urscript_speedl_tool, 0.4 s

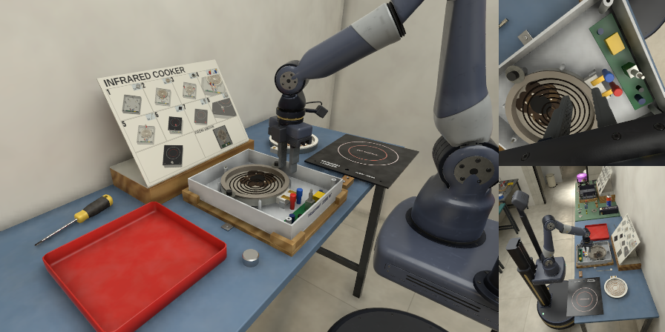R 98 362 721, 0 100 0, 57 0 -82, 30. Base. Camera 466, 0 45 89, 100 0 0

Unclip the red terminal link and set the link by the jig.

speedl(in_tool([-0.065, 0.127, 0.084, -0.01, 0.02, -0.61]), a=5)
rq_move(185)
set_base([0.000, 0.000, 0.000])
